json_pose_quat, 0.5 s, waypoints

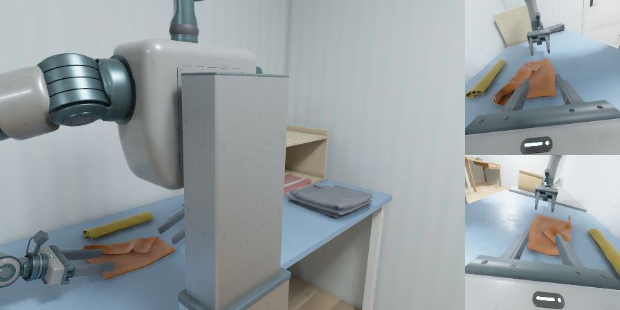R 317 -118 54, 3 95 -31, 99 0 10, 70. L 317 109 50, 3 -95 -31, -100 0 -10, 70. Base. Camera -556 467 563, 68 -70 -22, -71 -70 1
{"right": {"position": [0.317, -0.118, 0.054], "rotation": [0.386, -0.550, -0.593, -0.443], "gripper": 0.070}, "left": {"position": [0.317, 0.109, 0.050], "rotation": [0.389, 0.551, -0.592, 0.442], "gripper": 0.070}, "base": [0.000, 0.000, 0.000]}

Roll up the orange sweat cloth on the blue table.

{"right": {"position": [0.317, -0.110, 0.030], "rotation": [0.399, -0.569, -0.576, -0.431]}, "left": {"position": [0.317, 0.102, 0.030], "rotation": [0.399, 0.569, -0.575, 0.432]}}
